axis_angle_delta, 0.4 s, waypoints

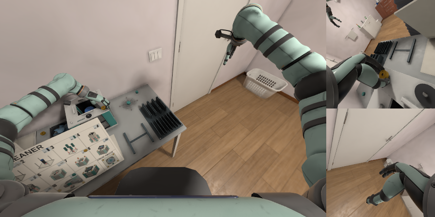R 620 -321 408, -4 0 -100, 84 -54 -3, 69, tips 12 -2 104, 18 80 105, 3 80 105. L 481 349 188, 0 0 -100, -7 100 0, 22, tips 13 -22 104, 17 -58 105, 3 -56 105. Base. Head 0 52. Camera 78 1 706, 61 0 -79, 0 -100 0

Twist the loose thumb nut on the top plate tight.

right position: 0.0 0.0 0.0; gripper: 6.9; thumb: 0.0 0.0 0.0; index: 0.0 0.1 0.0; middle: 0.0 0.1 0.0
left position: 0.0 0.0 0.0; gripper: 0.2; thumb: 0.4 -3.3 -1.4; index: -0.1 2.3 -0.8; middle: 0.0 1.2 -0.4
base: 0.0 0.0 0.0
head: 0.0 -0.1
